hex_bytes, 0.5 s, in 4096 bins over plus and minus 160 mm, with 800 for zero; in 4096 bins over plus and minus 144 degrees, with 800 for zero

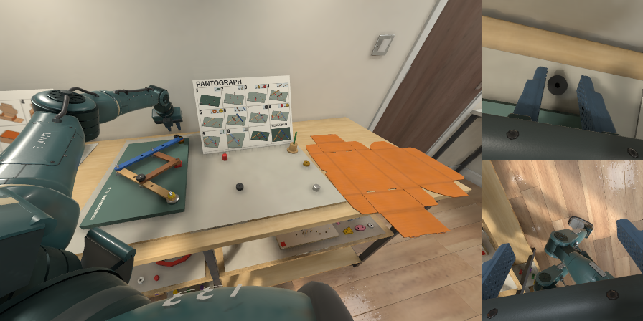R 482 315 -58, 0 100 0, 17 0 -99, 110. L -320 360 699, -10 86 49, 98 0 20, 34. Base. Camera 427, 0 63 78, 100 0 0

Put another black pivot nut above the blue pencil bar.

80080080080080080000072B7F2947800800800B16800800800
